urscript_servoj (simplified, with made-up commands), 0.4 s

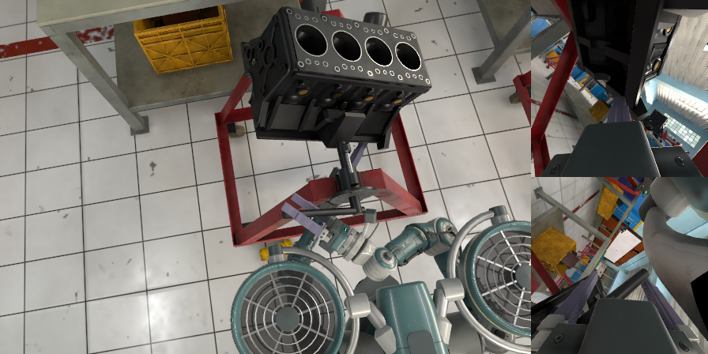R joints 88 -8 -57 103 15 -69 -64, 368 198 786, 71 70 7, -40 31 86, 80. L joints 57 10 -72 54 61 33 50, 560 -48 557, 70 -59 40, -62 -24 74, 0. Torso joints 22. Camera 160 241 1690, 30 1 -96, -16 -98 -6
right: servoj([1.5376, -0.1393, -1.0006, 1.8041, 0.2634, -1.2072, -1.1097])
right: rq_move(0)
left: servoj([0.9979, 0.1669, -1.2580, 0.9443, 1.0660, 0.5846, 0.8709])
left: rq_move(255)
set_torso([0.022])

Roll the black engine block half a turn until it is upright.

right: servoj([1.5783, -0.0966, -1.0108, 1.7852, 0.4056, -1.1696, -1.2361])
left: servoj([1.0029, 0.1268, -1.2098, 0.9327, 1.0595, 0.5740, 0.7511])
